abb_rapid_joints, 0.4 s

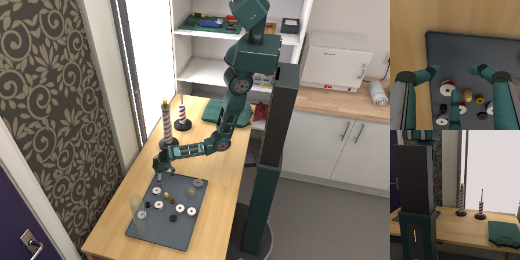R joints -28 4 83 -34 -64 -120, 431 121 59, 1 1 -100, -91 40 -1, 64, tips 0 -40 152, 35 20 152, -35 20 152. Torso joints 789. Base. Camera -56 1059 1271, 23 -73 -64, -96 -29 -1
MoveAbsJ [-27.5,4.2,83.4,-34.0,-63.9,-119.6], vmax, fine, tool0;
g_MoveTo 63.7;
Set_thumb [0.0,-40.3,152.0];
Set_index [34.9,20.1,152.2];
Set_middle [-34.5,19.9,152.2];
Set_torso [788.9];
Set_base [0.0,0.0,0.0];

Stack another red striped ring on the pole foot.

MoveAbsJ [-34.2,9.0,75.1,-35.7,-63.0,-115.0], vmax, fine, tool0;
Set_thumb [0.0,-39.6,152.2];
Set_index [35.1,20.1,152.6];
Set_middle [-34.2,19.6,152.3];
Set_base [0.1,0.0,0.0];
